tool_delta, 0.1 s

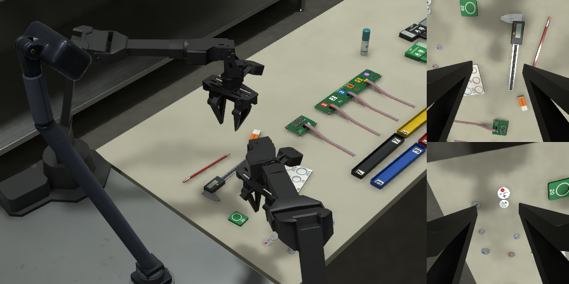R 82 1204 1194, 5 100 1, -64 2 77, 40. L 7 1103 1413, 0 100 -9, -74 6 67, 48. Camera 2132, -2 64 77, 100 3 0

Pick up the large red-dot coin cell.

R487506534500502501500 L489498517505504487496
